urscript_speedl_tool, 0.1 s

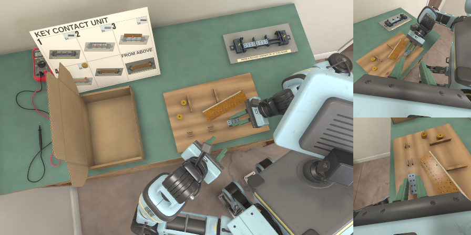R 243 988 235, -71 68 -18, -24 0 97, 19. L 134 782 105, 57 61 55, 69 0 -72, 40. Base. Camera 1049, 1 97 24, 100 -1 0

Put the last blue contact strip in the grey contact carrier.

speedl(in_tool([0.033, 0.083, -0.109, -0.06, -0.02, -0.06]), a=5) # right
rq_move(213) # right
speedl(in_tool([0.000, 0.000, 0.000, 0.00, 0.00, 0.00]), a=5) # left
rq_move(163) # left
set_base([0.000, 0.000, 0.00])
